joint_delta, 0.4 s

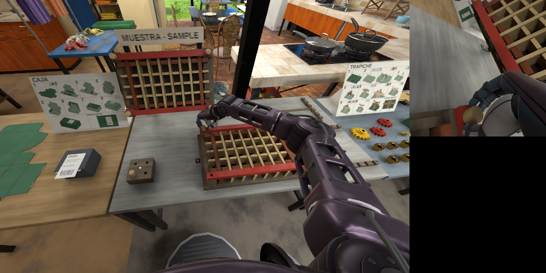R joints 72 34 -83 79 76 -45 -1, 601 -66 104, 4 2 -100, 70 72 4, 23, tips 12 20 104, 20 56 106, 5 56 106, -8 35 47, -18 35 42. Torso joints 703. Base. Camera 128 -12 600, 64 -8 -76, -12 -99 0

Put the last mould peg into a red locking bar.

R540497507551505452529508t501497500i500505500m500506500r500499506l500498504
